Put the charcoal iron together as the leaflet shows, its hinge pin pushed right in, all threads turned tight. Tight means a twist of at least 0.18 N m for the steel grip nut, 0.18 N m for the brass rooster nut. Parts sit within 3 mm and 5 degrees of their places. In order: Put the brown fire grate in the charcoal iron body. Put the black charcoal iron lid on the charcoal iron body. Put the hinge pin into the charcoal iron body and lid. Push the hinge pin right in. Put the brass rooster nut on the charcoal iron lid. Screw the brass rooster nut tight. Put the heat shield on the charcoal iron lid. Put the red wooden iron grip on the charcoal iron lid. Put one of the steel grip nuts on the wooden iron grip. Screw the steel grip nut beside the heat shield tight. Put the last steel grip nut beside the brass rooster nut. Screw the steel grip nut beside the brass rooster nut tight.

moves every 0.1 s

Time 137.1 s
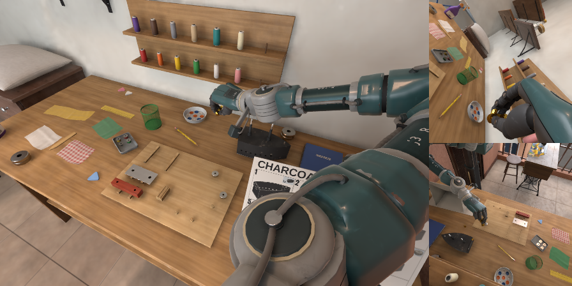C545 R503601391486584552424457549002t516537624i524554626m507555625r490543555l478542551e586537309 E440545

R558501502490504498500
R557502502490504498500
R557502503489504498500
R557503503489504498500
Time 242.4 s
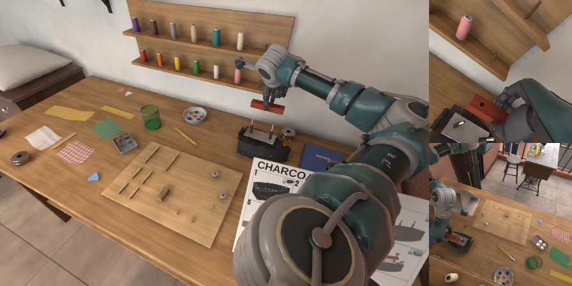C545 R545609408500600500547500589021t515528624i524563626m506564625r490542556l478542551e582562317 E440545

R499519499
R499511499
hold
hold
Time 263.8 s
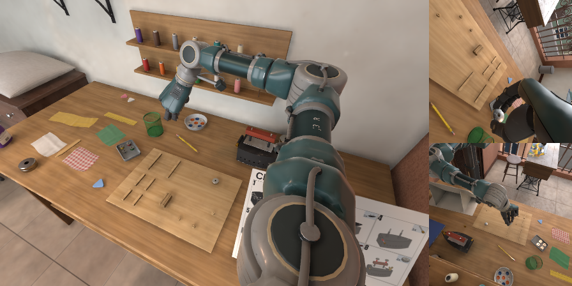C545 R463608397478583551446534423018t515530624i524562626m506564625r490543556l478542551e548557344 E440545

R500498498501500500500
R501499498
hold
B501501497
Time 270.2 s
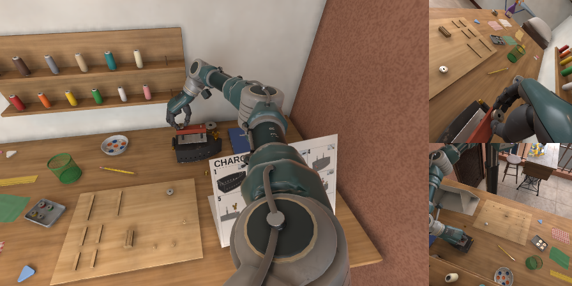C545 R463632408500600500405500468018t514530624i524561625m506564625r490543556l478542551e524572348 E440545

R501500497501503500500
R500500497501513500500
R501500497500524500500i499495498
R501500498500529500500t502511498i499496499
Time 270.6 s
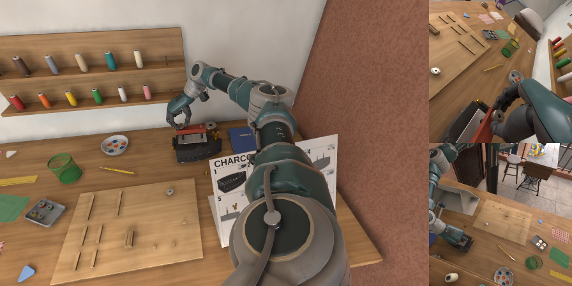C545 R463632408500600500402500479018t514529624i524560625m507564625r490543556l478542551e531571348 E440545

R501500498500530500500t503512497i499495499
R500500498501531500500t503513496m499493497
R500500498501531500500t503515496i498493498m499492497
R500500498501531500500t503514496
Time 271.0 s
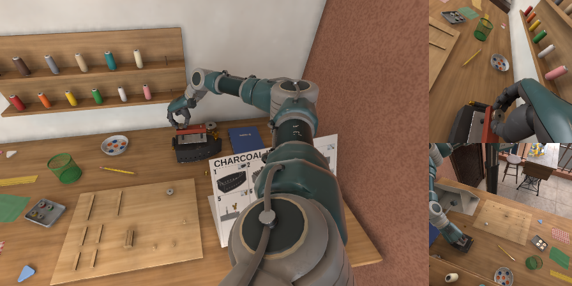C545 R463631408500600500403500526017t514530624i524560625m506565625r490543556l478542551e542567346 E440545

R501500498500531500500
R501500499501531500500
R501500499501531499500
R501500499501531499500
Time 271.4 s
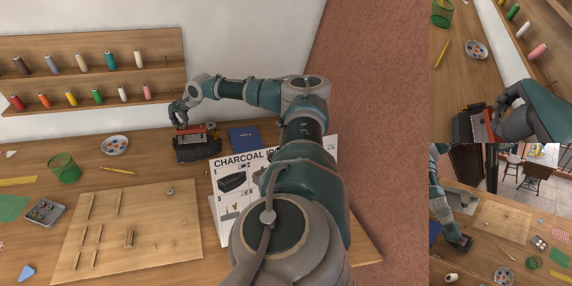C545 R462631408500600500422500563017t515530624i523561625m506565625r490543556l478542551e546564345 E440545

R501500499500531500500
R502500499500531500500
R502499499500531499500
R502499499501531499500
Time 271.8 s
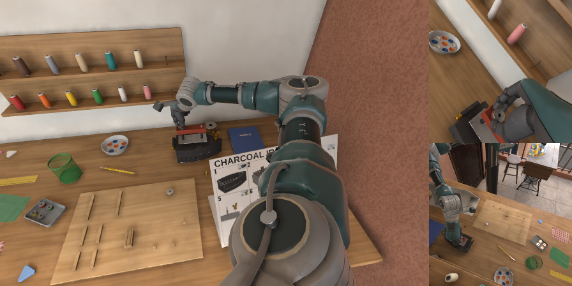C545 R462632408500600500455500589017t516531624i524561626m506565625r490543556l478542551e544565345 E440545

R502499499501531499500
R502499499501531499500
R502499499500531499500
R502499499500531500500t499513496i499491497e475507506
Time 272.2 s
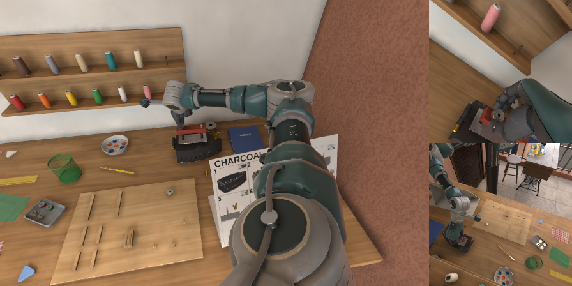C545 R463632409500600500490500600017t516531624i524561626m506564625r490543556l478542551e538568347 E440545

R502499499500531500500
R502498499500531499500
R502498499500531499500
R502498499500531499500
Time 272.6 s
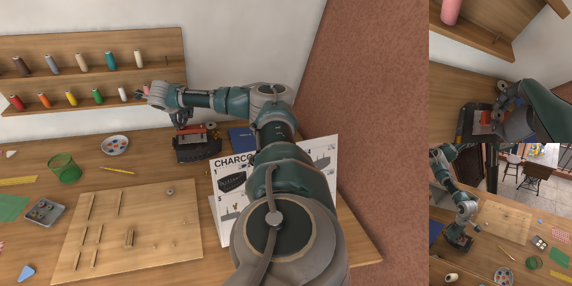C545 R463632409500600500538500593017t516530624i524561625m506564625r490543556l478542551e528571348 E440545

R502498499500530499500
R502498498500530499500
R503498498501528500500
R502498498500518500500
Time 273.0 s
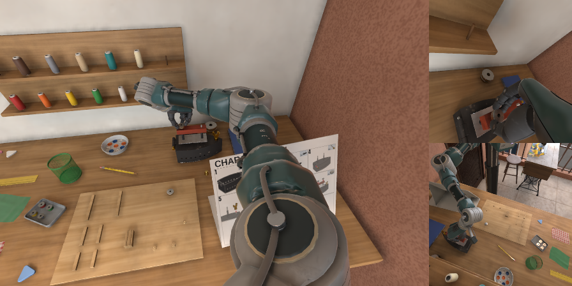C545 R463632409500600500572500570017t516530624i524560625m506564625r490543556l478542551e517574348 E440545

hold
hold
Ri498493498m500494498
Rt500507498i499497499m500497499
Rt500499500i501500500m500500499
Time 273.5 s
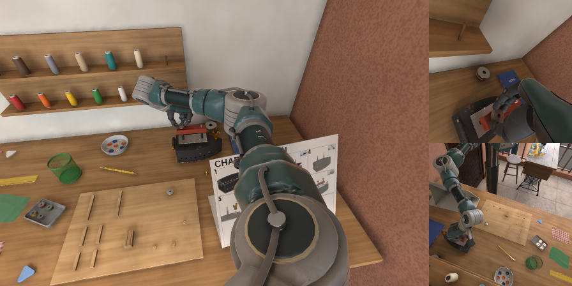C545 R463632409500600500576500565018t516529624i524560625m506564625r490543556l478542551e515575348 E440545

Ri500501500m500501500
Rt500499500i500502500m500502500
Rt499499500i499502500m500503501
Rt499498500i500503500m500504500
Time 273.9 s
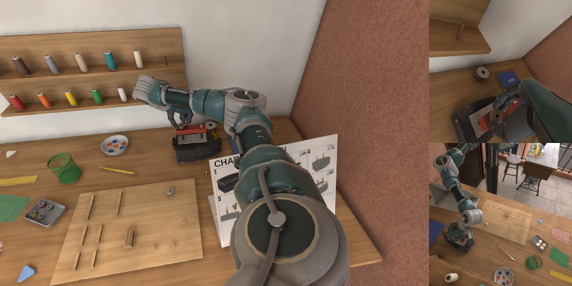C545 R463632409500600500576500565023t516526624i525563626m506566625r490543556l478542551e515575348 E440545

Rt499491500i500511500m500509500r500499502l500499501
Rt499489500i500512500r500498506l501498505
Rt500494500i499509500r500498504l500499504
Rr500499507l500499503
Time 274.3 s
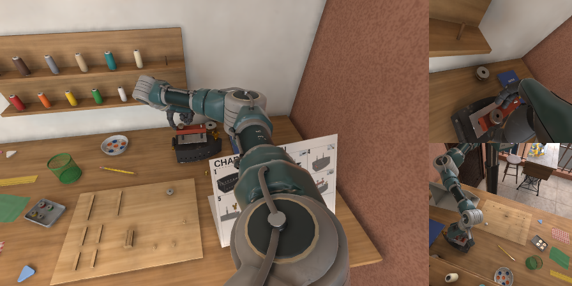C545 R463632409500600499576500565041t515518625i525573626m506574625r490541559l478540554e515575348 E440545

Rr500499505l501498503
Rt500501500r500499505l501498503
R501499498500488500500r500500502
R501499498500470500500r500500501l500500501
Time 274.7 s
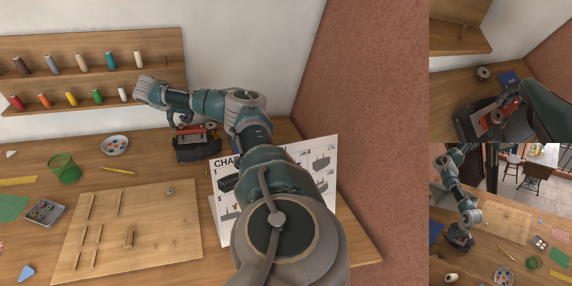C545 R463632409500600499572500569042t515518624i524575626m506575625r490540566l479538558e516574348 E440545

R503499498500456500500l500501501e542487500
R503499498500451500500
R501499498499450501500
R500500498499450501500l501500501
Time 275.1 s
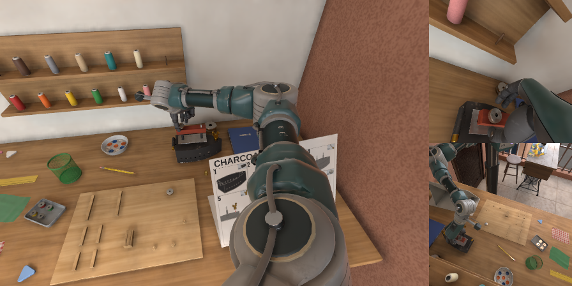C545 R463632409501600500517500599042t515518624i524575626m506575625r490540566l478539559e533569348 E440545

R500499498499451501500
R501499498499452501500
R500498498499454501500
R500499499500458501500
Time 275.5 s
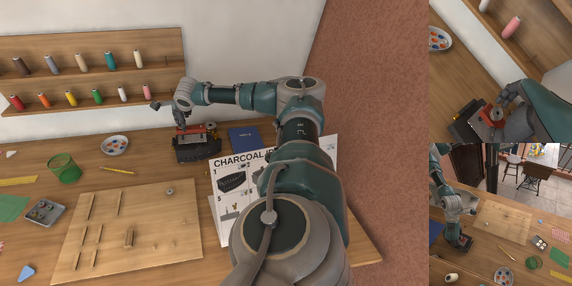C545 R463632409502600499452502588042t515518624i524575626m506575625r490540566l479539559e544565345 E440545

R500498499500462502500
R500499499499464501500
R500498499499464501500
R499499498500463501500
